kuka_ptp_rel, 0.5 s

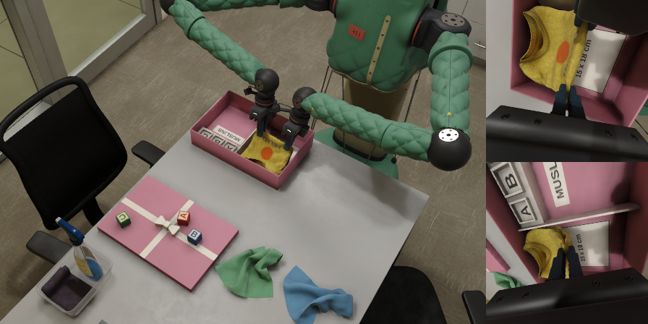R joints 84 58 -98 137 -116 76 173, 566 -179 855, 25 10 -96, -97 2 -25, 8. L joints 96 24 -109 127 68 -72 18, 566 -66 855, 25 -9 -96, -97 -1 -25, 6. Torso joints 612. Base. Camera 1670 474 2324, -51 -34 -79, -56 83 1

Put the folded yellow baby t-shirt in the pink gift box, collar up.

R: PTP_REL {A1 -14.51, A2 1.16, A3 10.54, A4 3.24, A5 -6.58, A6 4.82, A7 -0.15}
R: GRIP(6.6)
L: PTP_REL {A1 -2.29, A2 -1.28, A3 -1.94, A4 3.02, A5 -5.27, A6 -1.10, A7 5.49}
L: GRIP(6.4)
